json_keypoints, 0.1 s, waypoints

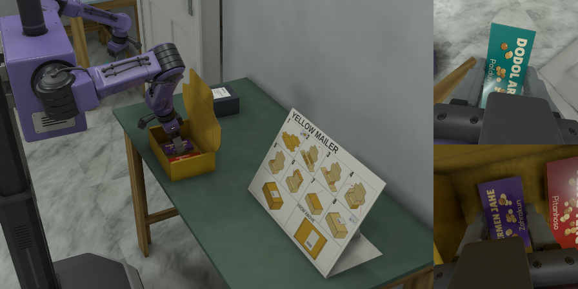R 445 49 27, 25 1 -97, 2 -100 0, 54. L 378 693 68, -17 19 -97, 75 66 0, 54. Base. Camera 4 -1478 1091, 30 77 -56, 93 -37 -1
{"right": {"points": [414.7, 47.7, 143.1, 444.0, 85.6, 27.0, 445.6, 11.5, 26.9]}, "left": {"points": [398.5, 669.3, 183.7, 405.5, 717.4, 67.8, 349.8, 667.9, 67.9]}, "base": [0.0, 0.0, 0.000]}

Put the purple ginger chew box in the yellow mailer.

{"right": {"points": [413.6, 48.5, 137.5, 443.7, 84.8, 21.4, 445.4, 12.6, 21.8]}, "left": {"points": [398.2, 669.4, 184.1, 404.5, 717.1, 68.2, 350.2, 668.2, 68.2]}, "base": [-0.1, 0.0, 0.000]}
